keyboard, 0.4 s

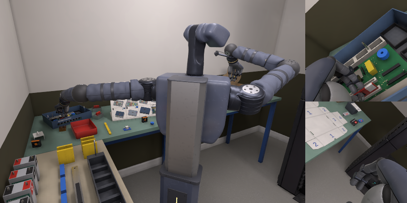R 536 219 1173, -1 100 0, 76 0 65, 29, tips 15 25 124, 24 69 125, 7 69 125, -10 40 66, -21 39 60. L -623 494 1164, -7 100 7, 73 10 -68, 4, tips 15 -39 124, 23 -58 125, 6 -58 125, -10 -42 56, -22 -41 51. Base. Camera 547, 0 31 95, 100 -1 0

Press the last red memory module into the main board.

L> d1 r67 z3 thumb 0 2 1 ring 1 2 7 little 1 1 7
